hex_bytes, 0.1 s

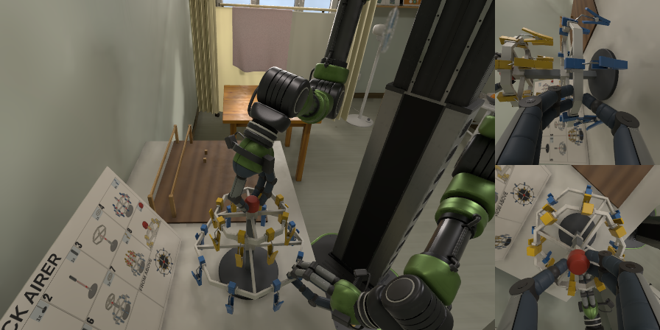R 21 407 433, 0 100 0, 72 0 70, 22, tips 0 -21 145, 12 19 146, -12 19 146. L 124 551 346, -74 26 62, 20 97 -16, 10, tips 0 14 145, 12 -13 146, -12 -13 146. Base. Camera 662, 2 58 81, 100 -3 0

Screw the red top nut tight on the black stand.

800800800800800800F0A800800800800800800800800800800800800800800800FFF800800800800800800800800800800800800
